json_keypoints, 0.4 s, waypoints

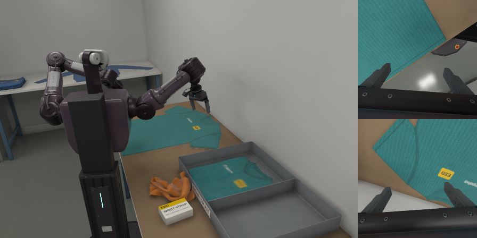R 363 -536 983, 5 -20 -98, 76 64 -9, 110. L 301 -55 974, 0 0 -100, -90 44 0, 110. Base. Camera -1258 -342 1645, 91 -3 -40, -6 -100 -5
{"right": {"points": [356.7, -512.5, 1100.4, 313.7, -577.8, 988.5, 412.9, -494.5, 977.3]}, "left": {"points": [300.8, -54.9, 1093.9, 242.2, -26.7, 973.9, 359.0, -83.8, 973.9]}, "base": [0.0, 0.0, 0.000]}

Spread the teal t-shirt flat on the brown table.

{"right": {"points": [378.8, -537.1, 1071.7, 341.8, -595.3, 959.7, 433.5, -538.8, 952.0]}, "left": {"points": [298.8, -56.6, 1065.6, 245.9, -44.1, 945.8, 351.1, -68.9, 945.5]}}
